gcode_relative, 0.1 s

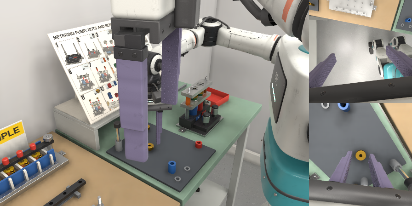R 466 -52 45, 0 0 -100, 90 43 0, 42. L 330 320 366, 0 0 -100, 0 -100 0, 128. Base. Camera 240 609 549, 27 -84 -47, -95 -31 0

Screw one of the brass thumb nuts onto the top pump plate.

T1 G91 G1 X0.5 Y-0.1 Z-4.5
